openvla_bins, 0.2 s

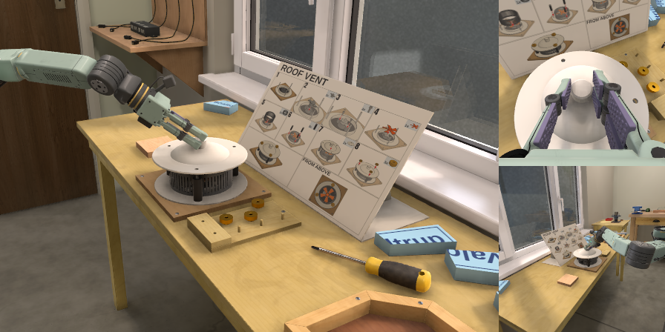R -127 -74 1225, 79 53 30, 8 40 -91, 31. Base. Camera 568, 1 -92 -40

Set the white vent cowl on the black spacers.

128 133 130 128 128 128 33 128 128 128
